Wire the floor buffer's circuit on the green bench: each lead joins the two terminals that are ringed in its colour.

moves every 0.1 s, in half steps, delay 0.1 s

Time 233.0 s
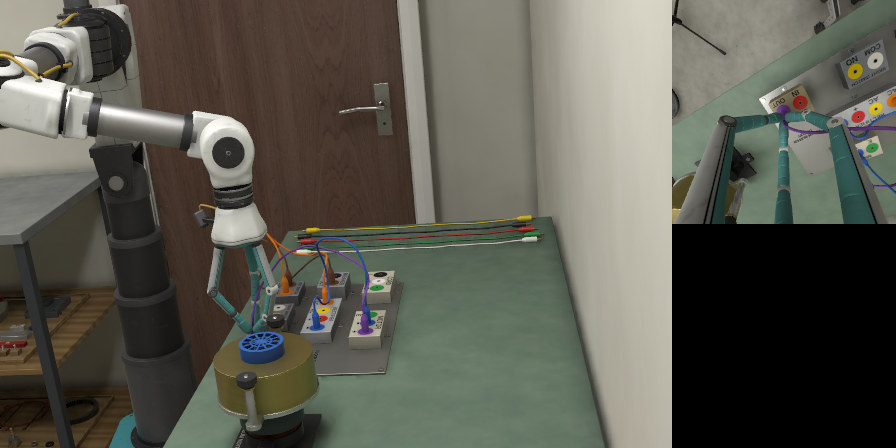C518 R450643584500600500593500537003t500492699i507504699m493503699e362541596

hold
R496502502
R494506503
R493510502
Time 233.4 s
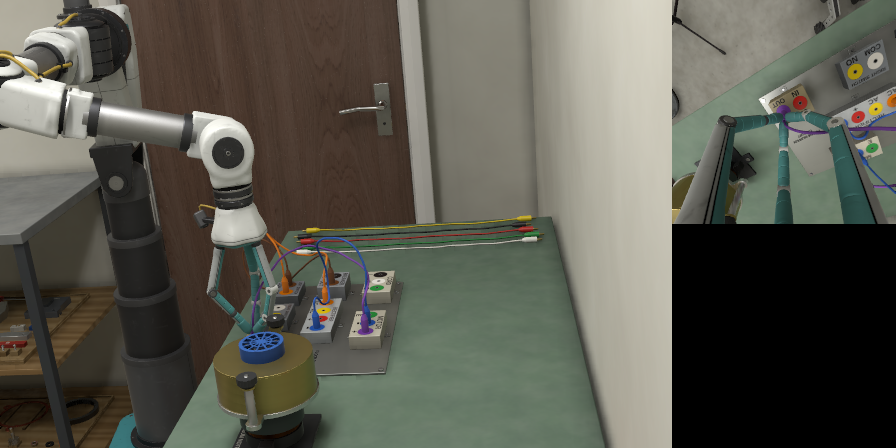C518 R450643584501600500593500537003t500492698i507504699m493503699e362541596

R492514503
R493518502
R494522503
R494522503
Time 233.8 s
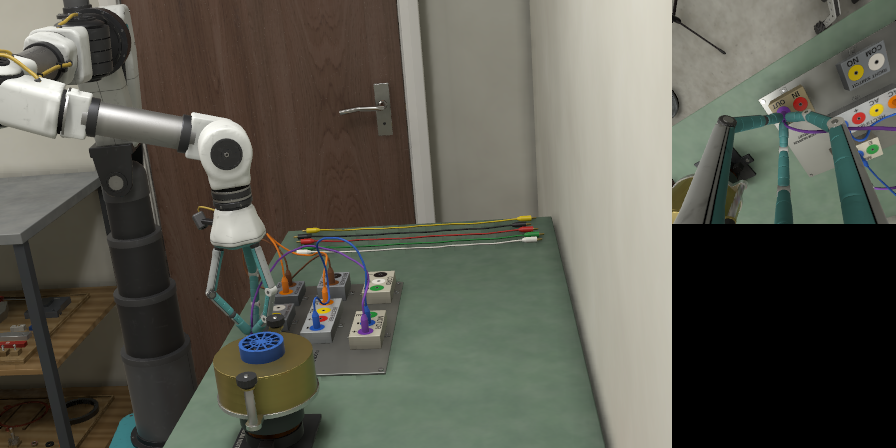C518 R450644584501600499593499537003t500492698i507504699m493503698e362541596

R494522503
hold
hold
R494508503t500512496
R494502503t500507498i489493495m511495496
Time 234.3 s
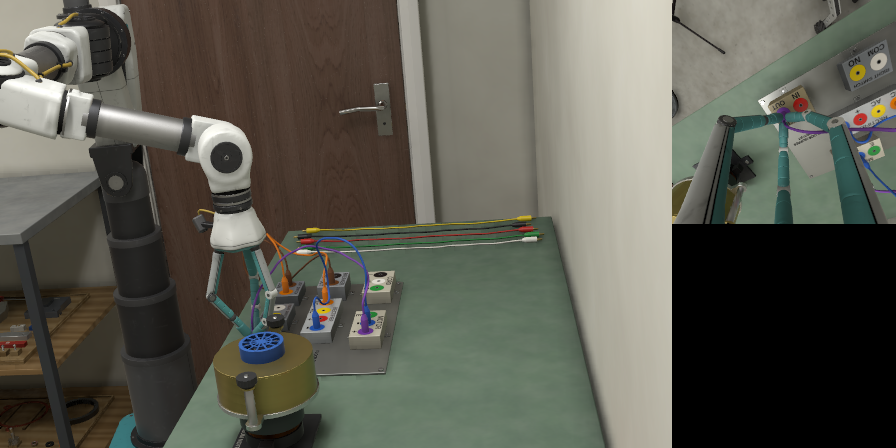C518 R450645584501600499593499537003t500492698i507504699m493503698e363541595

R494500503t500498500i500499498m500501499
R494496503t500492501i507504500m493505501
R494476503t500491501i508504501m492505501
R497446503t500492502i508504502m492505502e489504503
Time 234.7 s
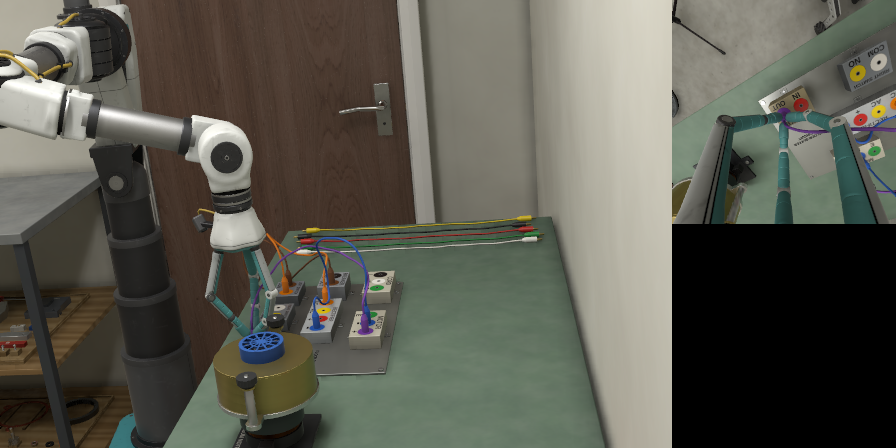C518 R450645584501600500593500537008t500489698i509506698m491505698e362541595

R500400503t500497501i503501501m497502501e479504502
R500366508e479504502
R505346530500502500500t500501500m501499500e485502502
R511354559501506501500
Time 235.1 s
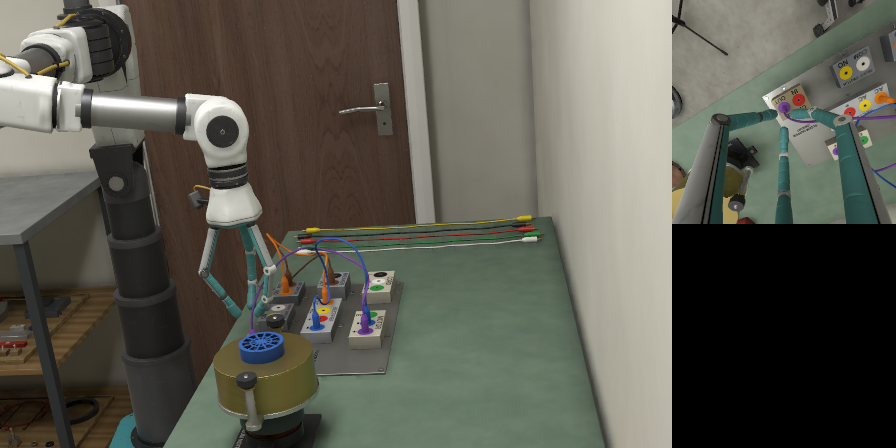C518 R450632584501600500593500537024t500482700i516509700m484509700e359541596

R520398603501508501500
R528450638500510503500
R533496661499512501500
R536520667499514501500
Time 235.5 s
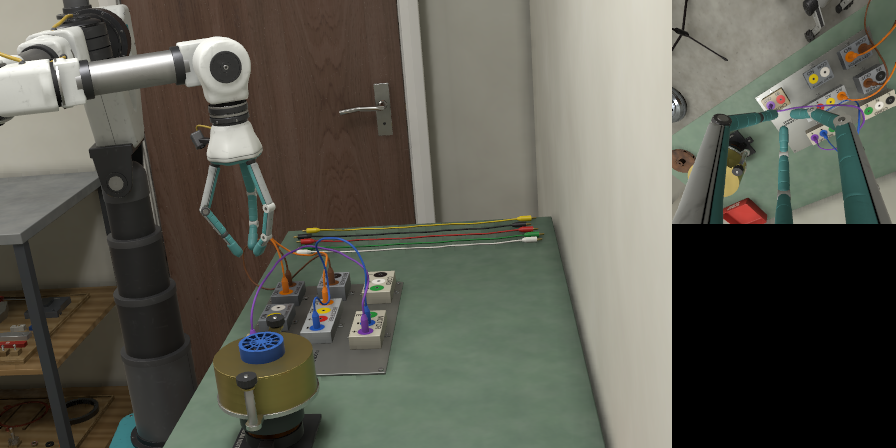C518 R452613598500600500594500533022t500483700i515509700m485508700e360540596

R537532670500516503500
R536534667500518508500
R538536663499518518500
R540534660495518528500e675506517
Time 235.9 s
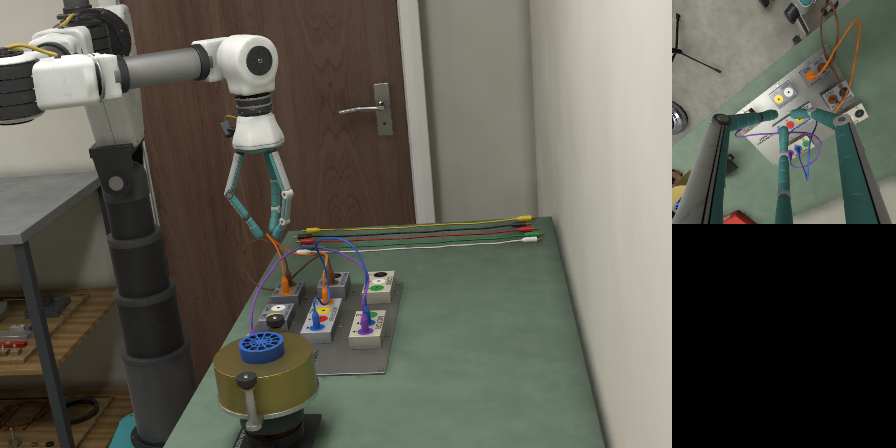C518 R458617626498600499597502525022t500483700i515509700m485508700e374540595

R542534655494516536500e695502536
R542532653493516540500
R540532648493516543500
R537532646496516545500
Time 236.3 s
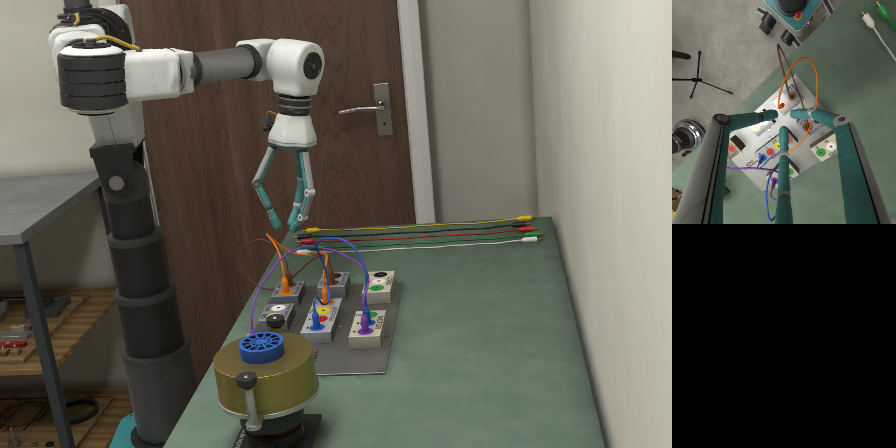C518 R464624652479598497597521515022t500483700i515509700m485508700e406540600

R537534646496514548500
R537534646498514547500
R537538646498514547500e644538636
R537542646499514545500e625544642
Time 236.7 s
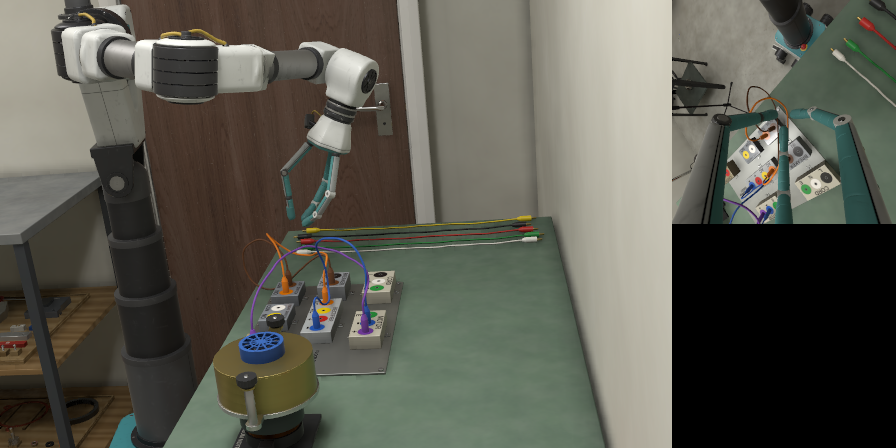C518 R469629676453588497588547506022t500483700i515509700m485508700e437544618

R535556639500512541500
R532570628500510538500
R524578604501508531500
R517576581501506523500
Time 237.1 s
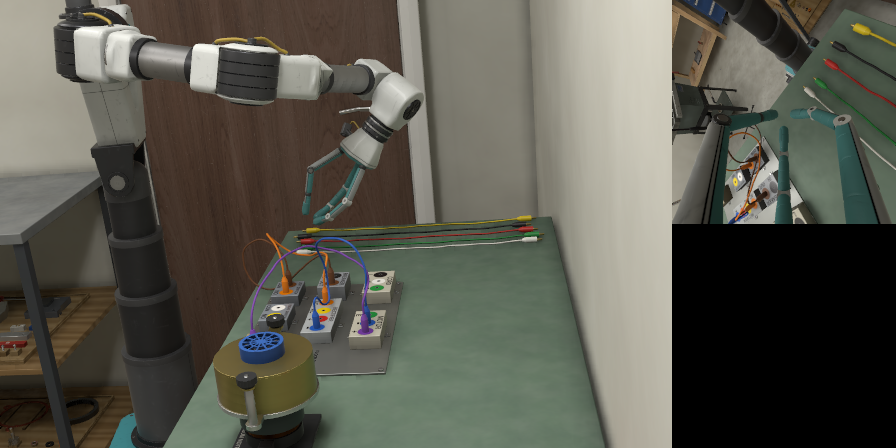C518 R474637699432573500573568499022t500483700i515509700m485508700e457553643

R511564553501504514500
R506546535
R502526518500502503500
hold
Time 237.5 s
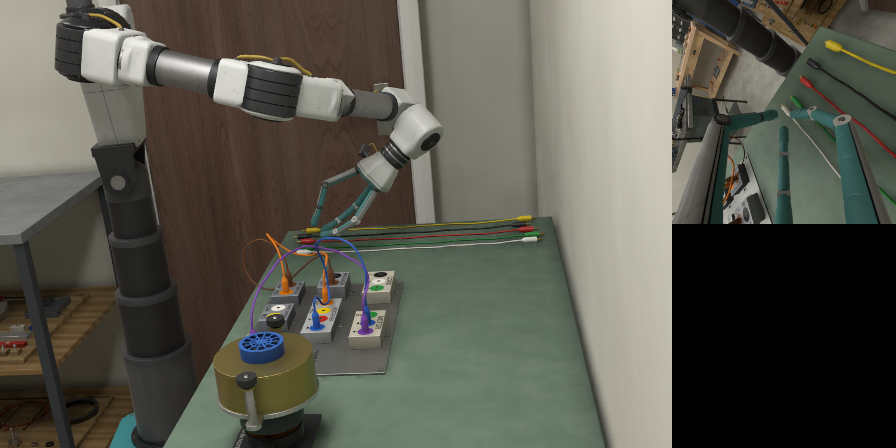C518 R476648711424564502564576498022t500483700i515509700m485508700e462564660

hold
R499498501
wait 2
R481506497
R463516493
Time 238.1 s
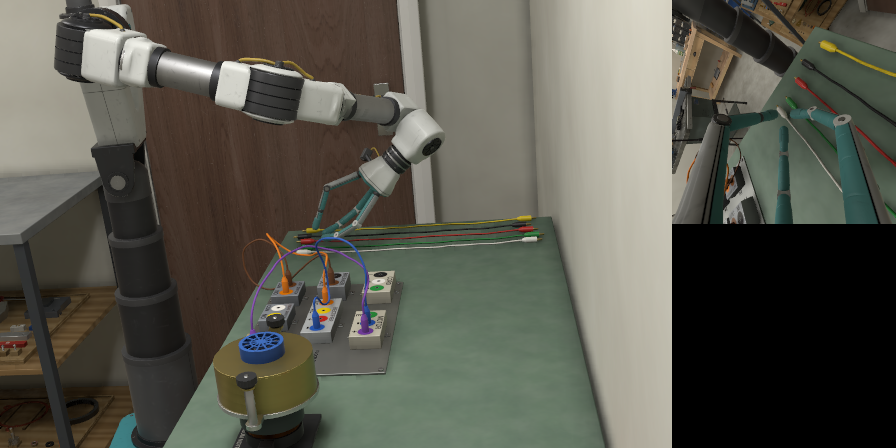C518 R477650712423564503564577497022t500483700i515509700m485508700e462565662

R447530489e484510467
R446538491
R460538493
R476532497
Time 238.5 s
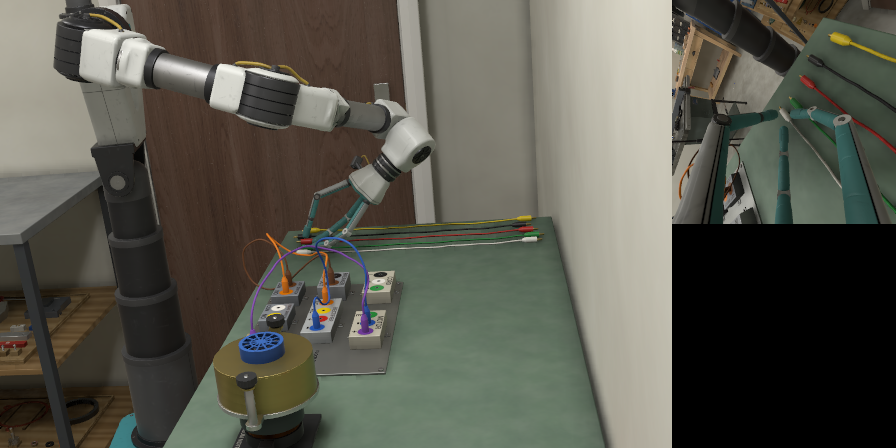C518 R470654710423564503564577497022t500483700i515509700m485508700e460566657

R490520499
hold
hold
Ri500504501m499504501
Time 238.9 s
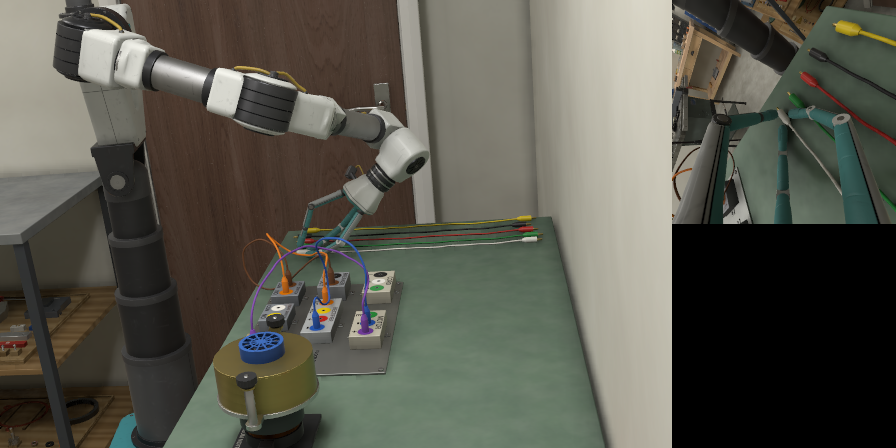C518 R468658709423564503564577497019t500483700i515505699m486505699e459568656

Ri500505501m499505501
Ri500506501m499506501
Rt500502500i483495495m517495495
hold
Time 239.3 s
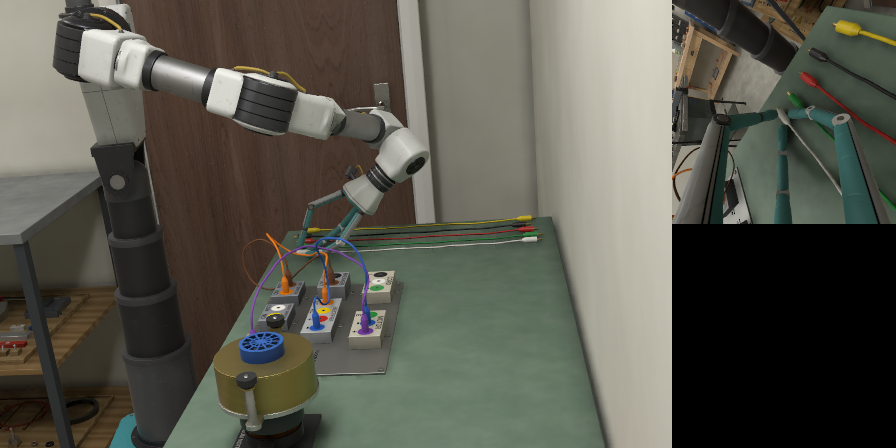C518 R467658710423564503564577497019t500483700i514505699m486505699e459568656

Ri489495496m512495496
Ri491499497m510499497
hold
Ri491500498
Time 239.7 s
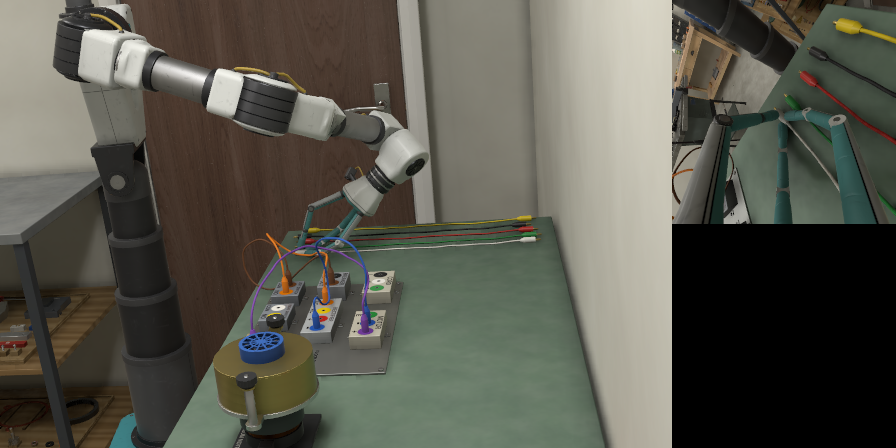C518 R467658709423564503564577497010t500485700i509502697m491503698e459569656

hold
hold
hold
hold
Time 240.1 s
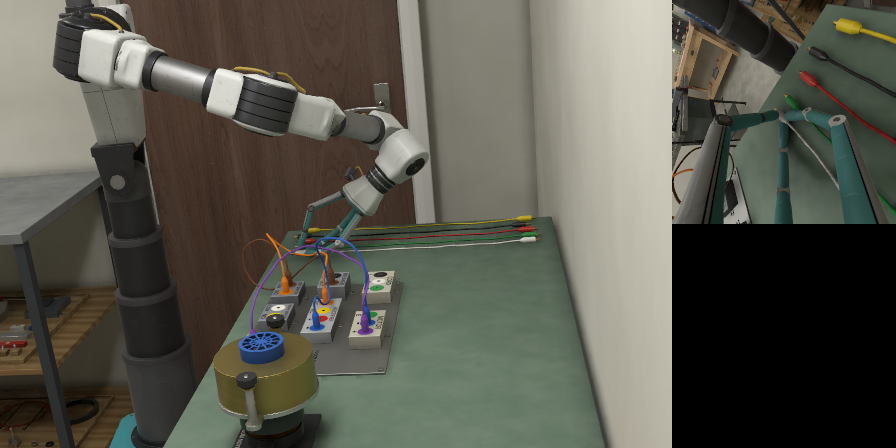C518 R467658709423564503564577497010t500485700i509503698m492503698e459569656

R499490501
R499482501
R499472501
R497468503
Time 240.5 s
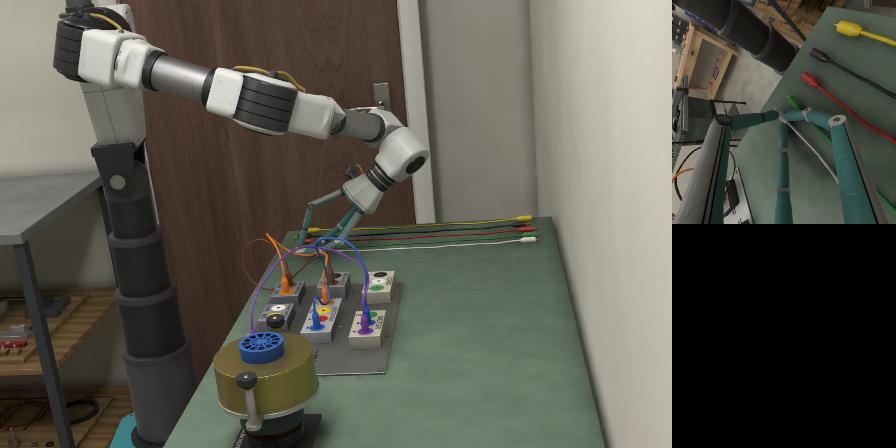C518 R467657709423564503564577497010t500485700i509503698m492504698e459568656

R497468503
R497472503
hold
hold
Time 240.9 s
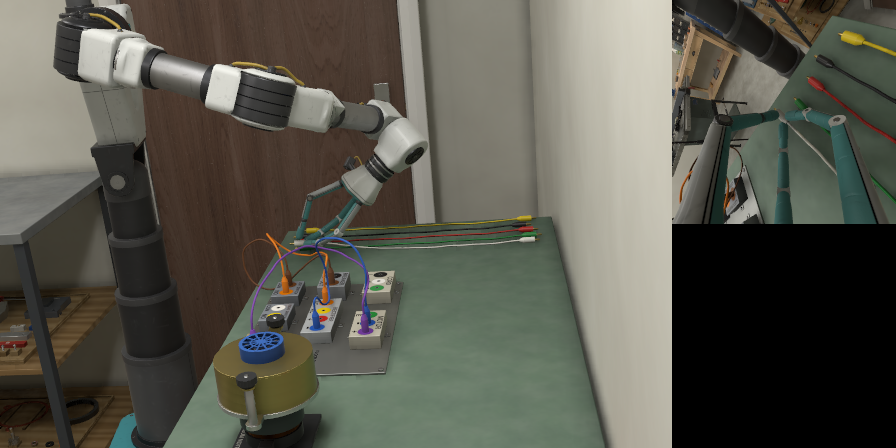C518 R467652709424564503564577497010t500485700i509503698m492504698e459566654

hold
hold
R500472497
R501446493500498497500
R505406486500492489500e499438463
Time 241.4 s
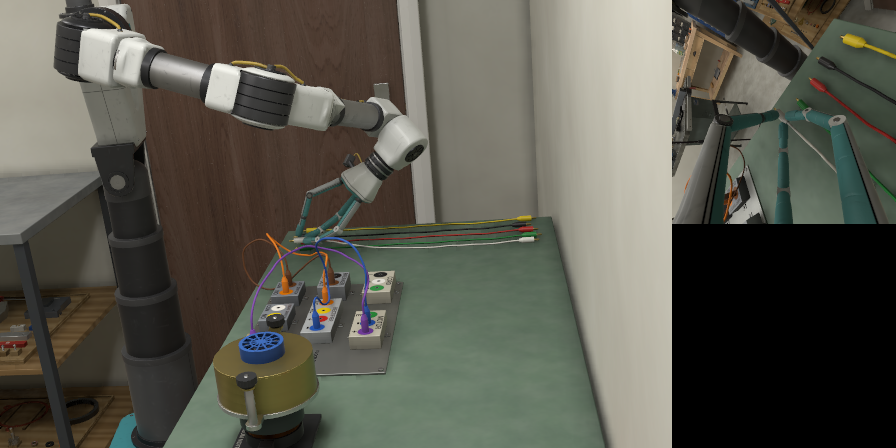C518 R467650709423564503564577497010t500485700i509503698m492504698e459565653

R508382480500484476500e492416447
R510372468500478462500e477398424
R514378456502474450500
R519398436505472445500
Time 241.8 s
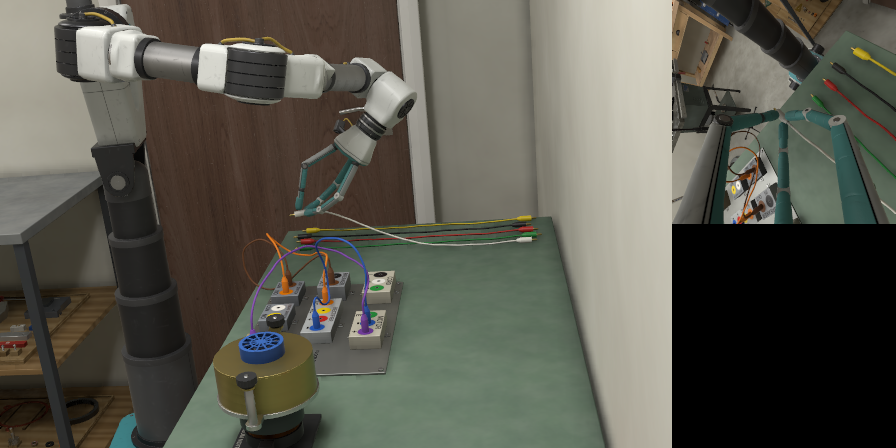C518 R470632704434575497575566504010t500485700i509503698m492504698e458553645

R525420423507472439500
R529448412512470437500
R532466407513470436500
R532480404517470437500
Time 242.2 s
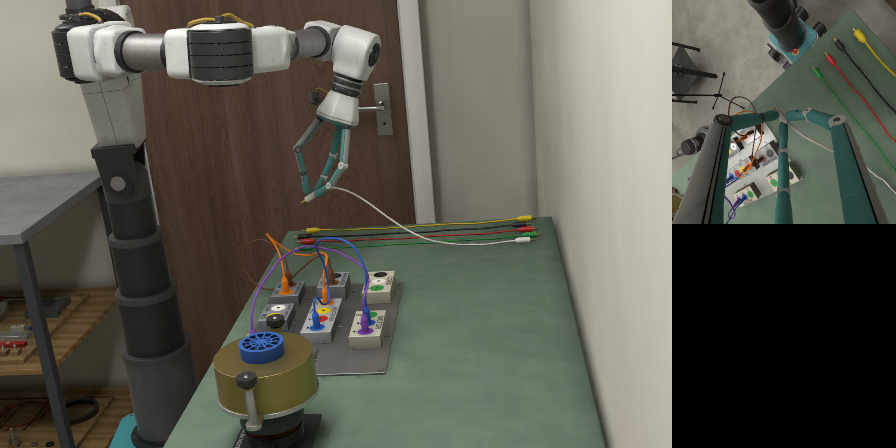C518 R477621691466594493591535521010t500485700i509503698m492504698e447540627

R531486401519470436500
R531490401523470437500
R531492398524470438500
R534494395526470440500
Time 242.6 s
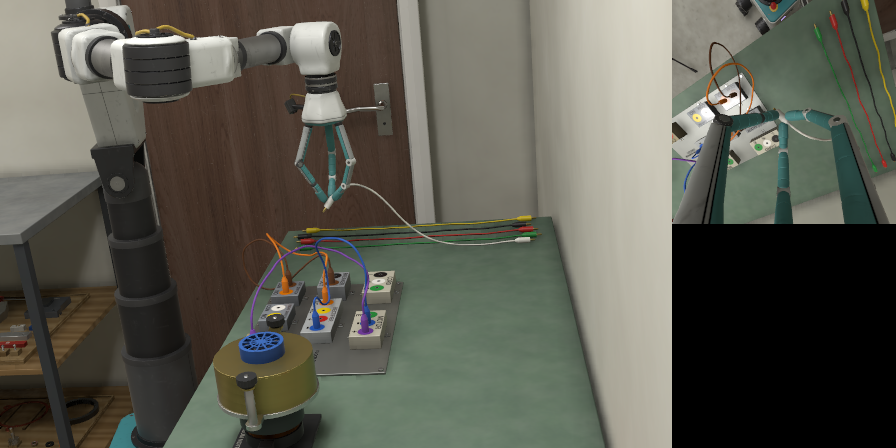C518 R485620675503600502592497539010t500485700i509503698m492504698e424541609

R535498394529472442500
R539506389530474444500
R541518388530476446500
R538550397528480452500
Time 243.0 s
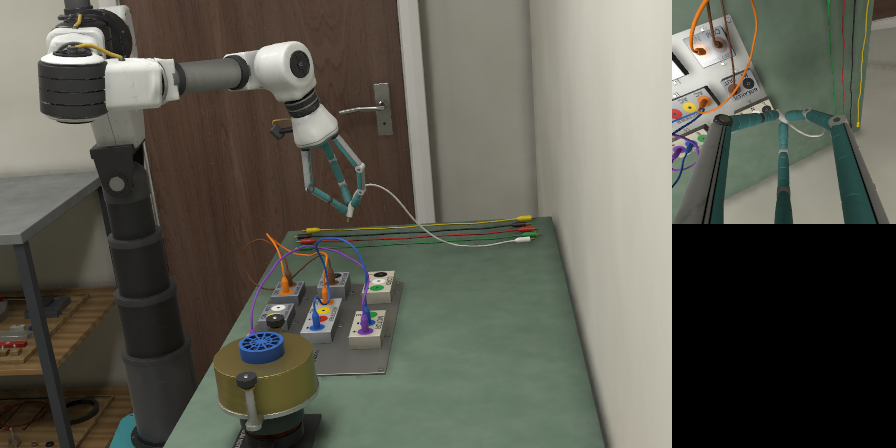C518 R494620658533592522578461549010t500485700i509503698m492504698e394542597

R532580412524486459500
R520598443517494472500
R512598470
R502580491
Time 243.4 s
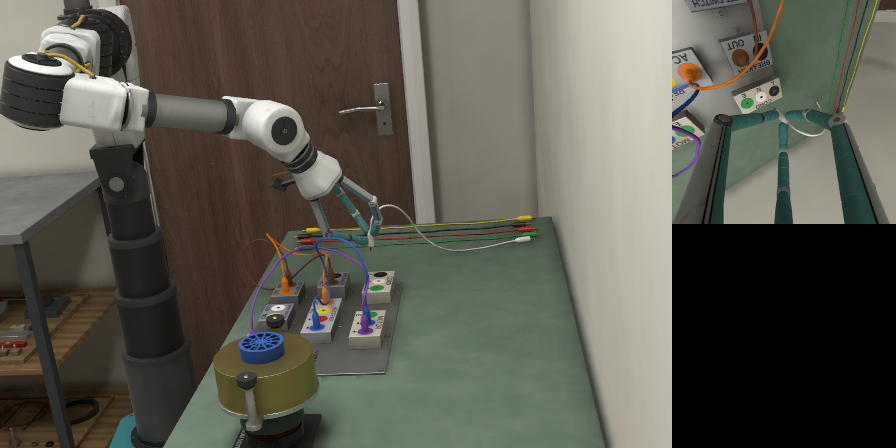C518 R500632645548579537564439547010t500485700i509503698m492504698e381543595

R499560501500500497500
R497532503
hold
hold
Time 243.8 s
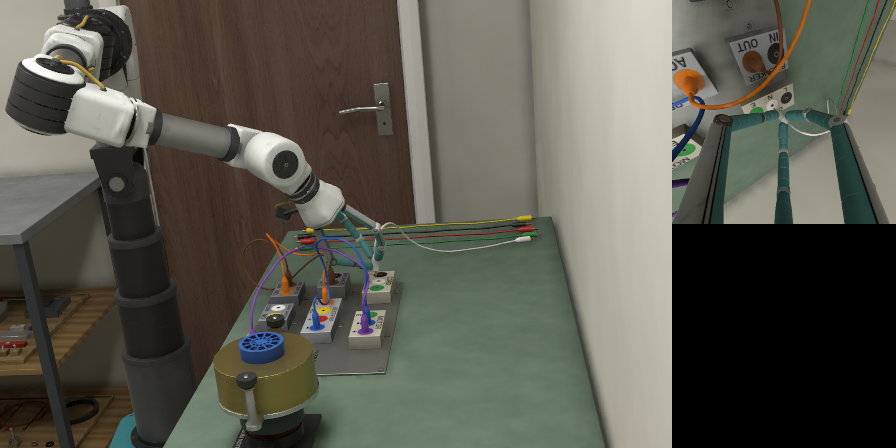C518 R501642644550578537563438547010t500485700i509503698m492504698e384545595

R499498504
hold
hold
hold
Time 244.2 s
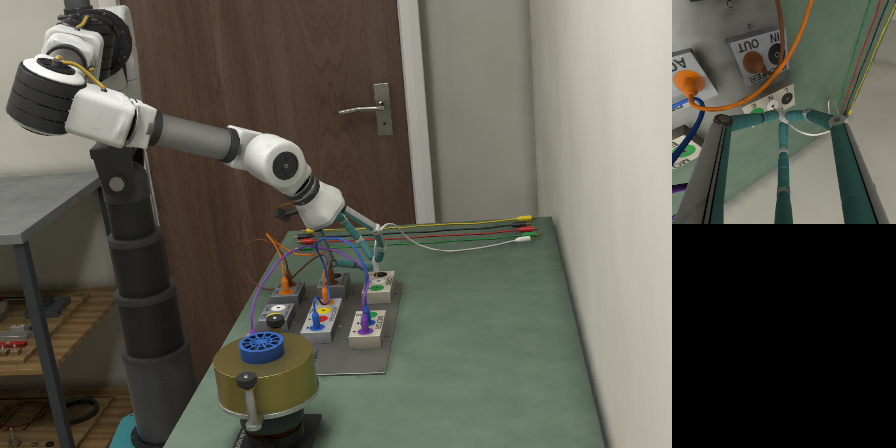C518 R501642644550578537563438547010t500485700i509503698m492504698e384545595

hold
R499502504503500500500
R500506503504500501500
R500510503504500501500
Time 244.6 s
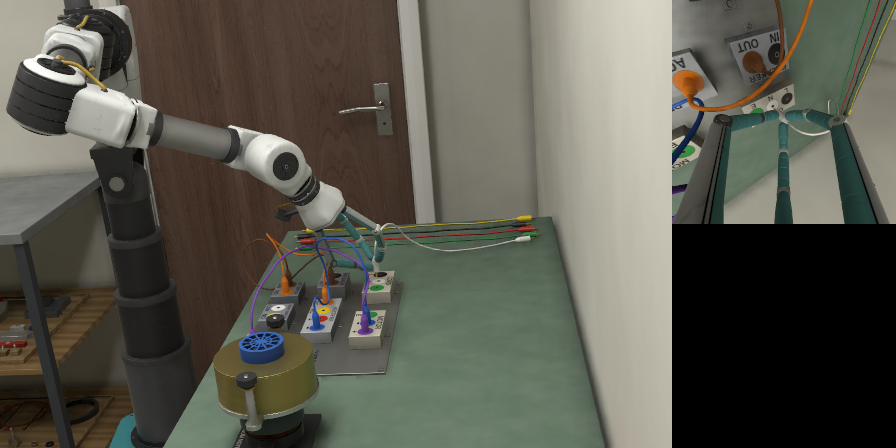C518 R501642644550578538563437546010t500485700i509503698m492504698e384545595

R502508504
R502506504
R502504504
R500506503
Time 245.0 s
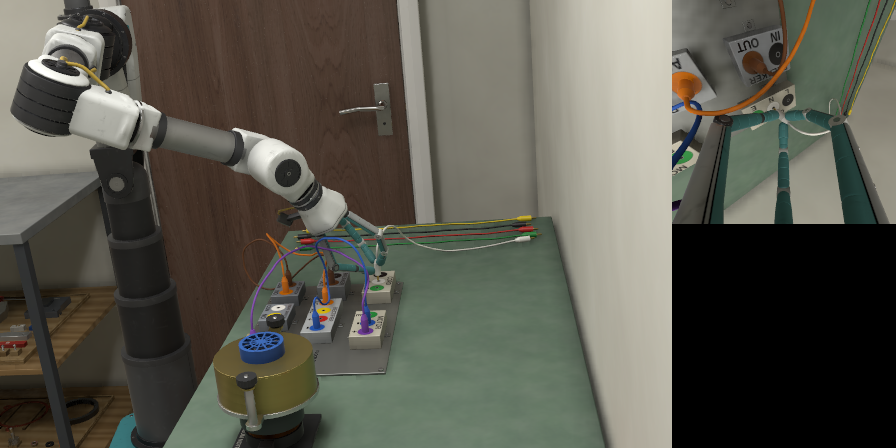C518 R501644644549578539563437546010t500485700i509503698m492504698e385545596

R497506503
R496506502
R494504503
hold
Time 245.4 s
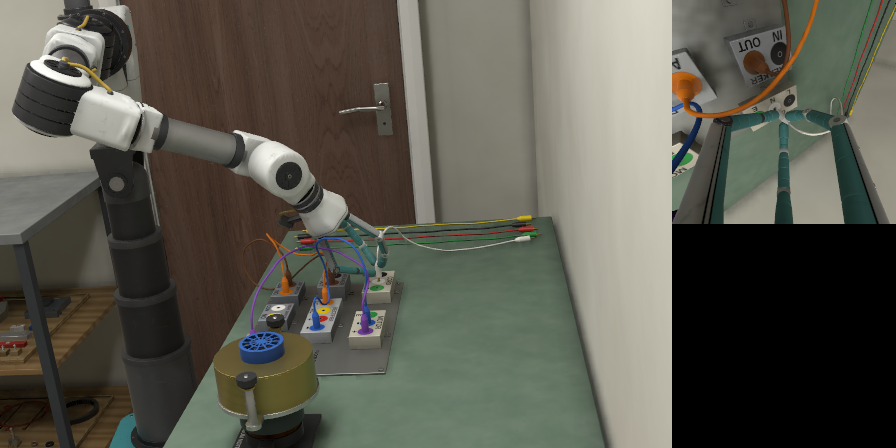C518 R502645644550578539563437546010t500485700i510504698m492504698e386546596

hold
hold
hold
hold
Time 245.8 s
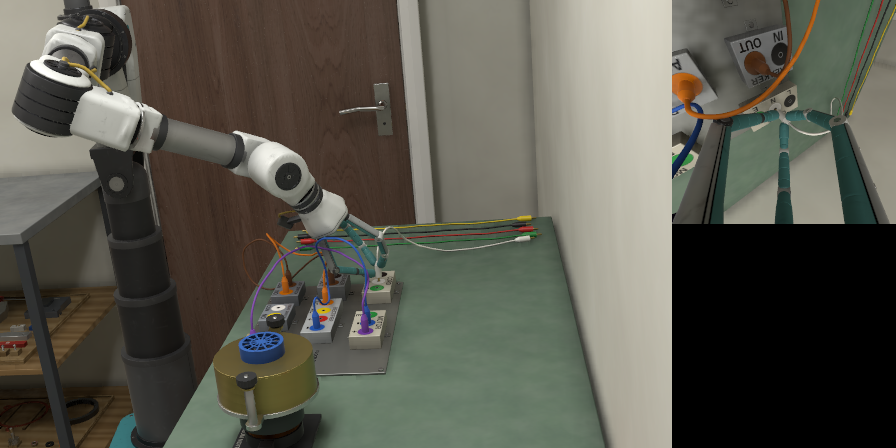C518 R501645644550578539563437545010t500485700i510504698m492505698e386546596

hold
hold
R500502506
hold
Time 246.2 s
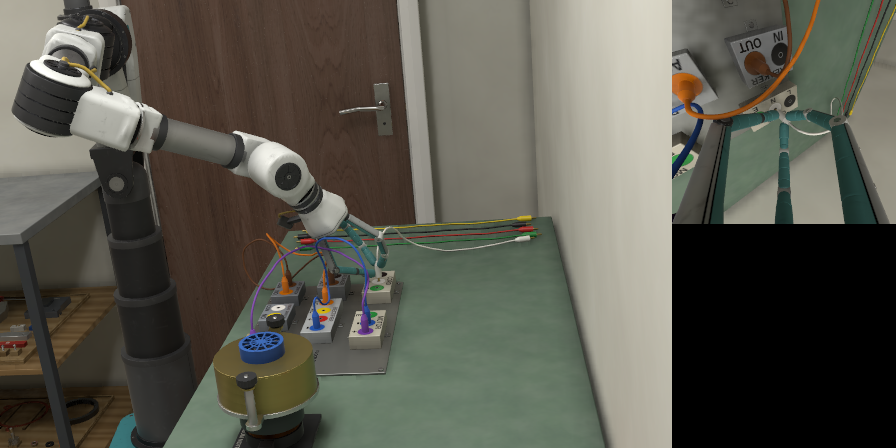C518 R501645644550578539563437545011t500485700i510504698m492505698e386546596

R502502504
R499502499
R494502497
R491502498
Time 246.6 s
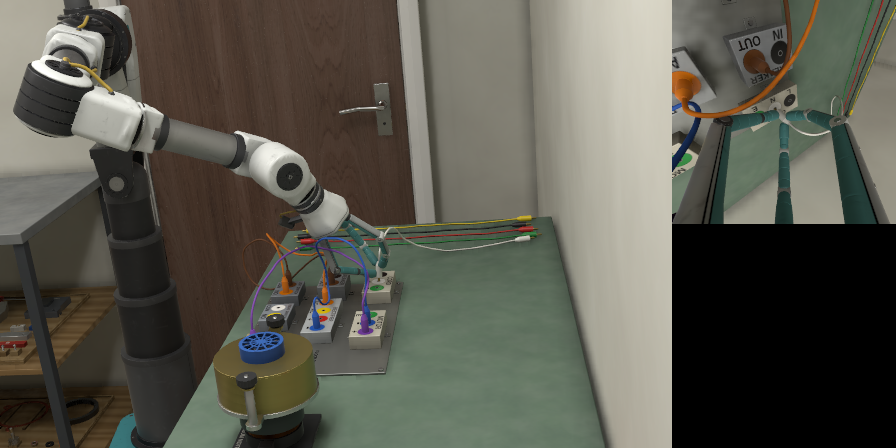C518 R502645644550578539563437545011t500485700i510505698m492505698e386546596

R492502500500492500500
R493502505500484500500e514494499
R497504506500478503500
R500502508499480501500
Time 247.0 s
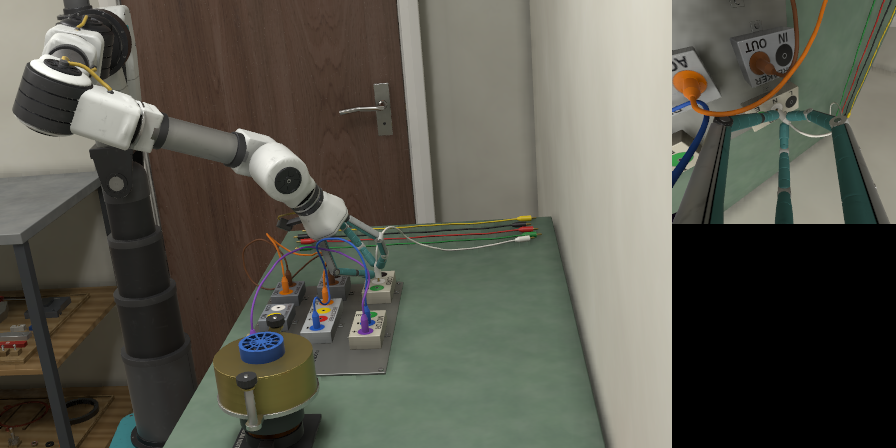C518 R501646643548577542560437548011t500485700i510505698m492505698e386546596

R500504508499498501500
R499506504499518501500
R494506503500536500500
R490506505500540500500
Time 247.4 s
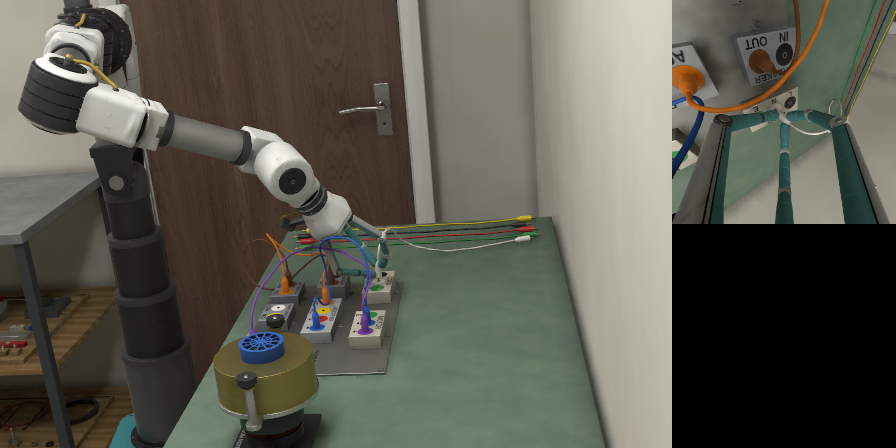C518 R502646644548578541561437548011t500485700i510505699m492506698e388545596

R490506505500520500500
R493506505500496500500i490495497
R497502503500484500500
R499500504501486501500
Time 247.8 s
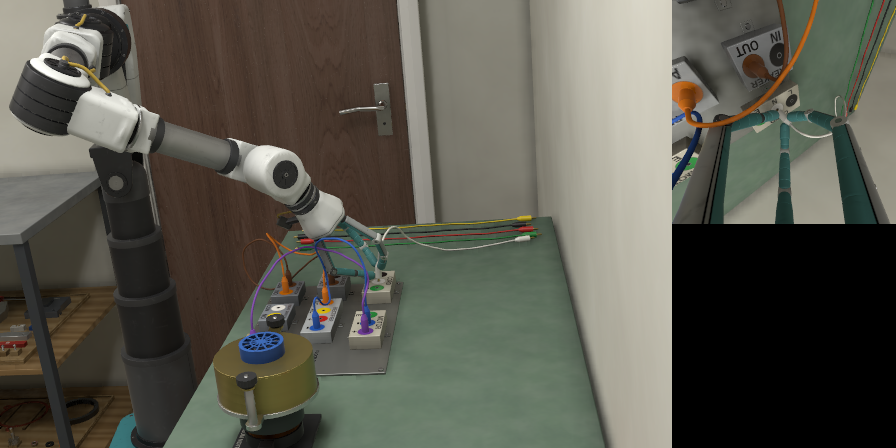C518 R501646644552578536565437542012t500485700i510506699m492506698e386545596

hold
R497500506500496500500
hold
hold
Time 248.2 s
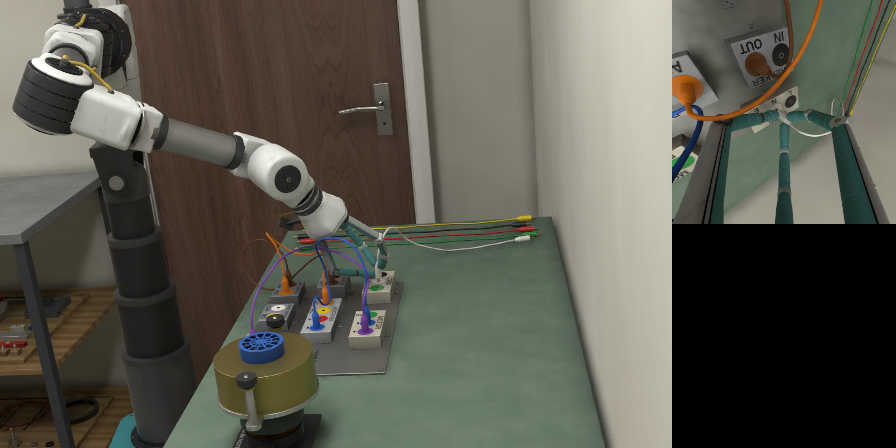C518 R501646644550577539563437545011t500485700i510505699m492506698e386545596

hold
R497502500499486501500
R500502497499472501500
R503502497499462501500
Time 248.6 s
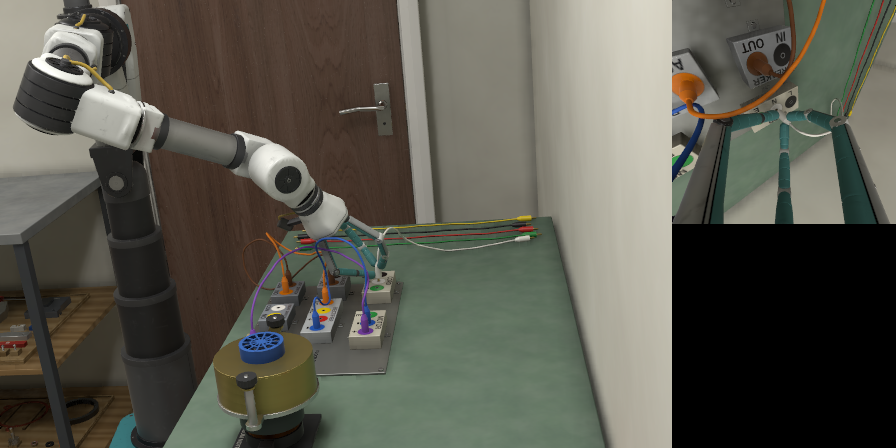C518 R501646644548577541561437547011t500485700i510506699m492506698e387545596

R503502500500462500500
R499502504500486500500
R493502507499514501500
R489504509499538501500
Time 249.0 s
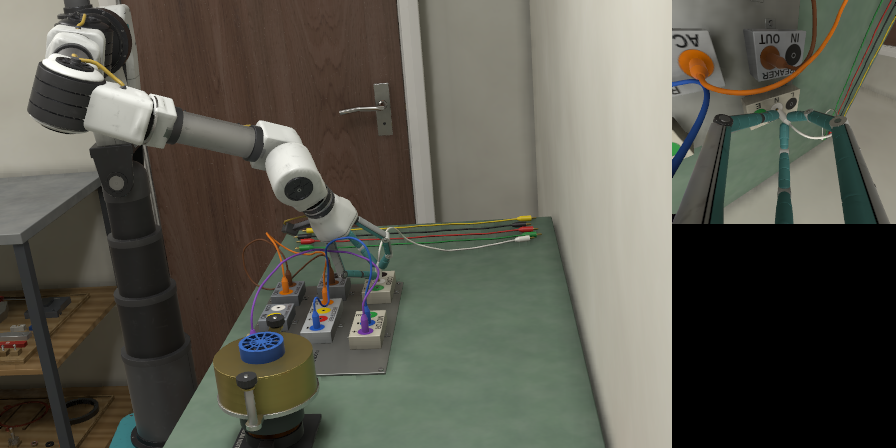C518 R502646643542577548553437556011t500485700i509506699m492505698e391545596

R488504510499548501500
R491504513500550500500
R492504514500548500500
R493504513501526499500
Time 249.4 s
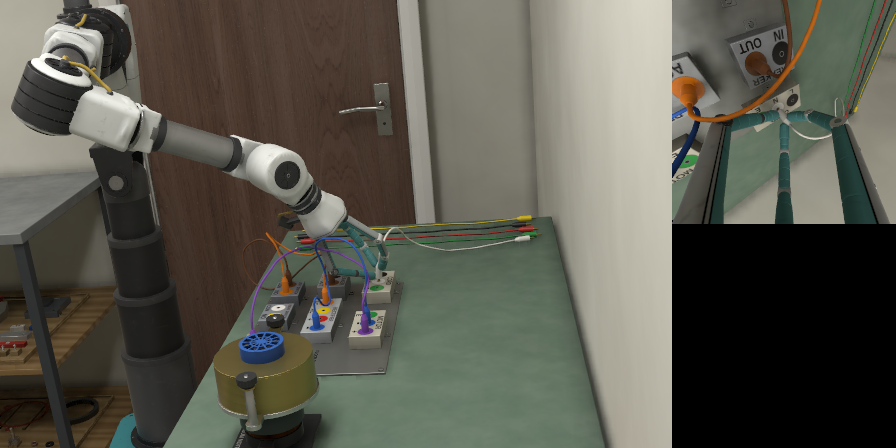C518 R501646643552578535567438541012t500485700i509506699m492505698e386545596

R495504506501496499500
R500504497500470500500
R503504494500456500500
R503504497501454501500
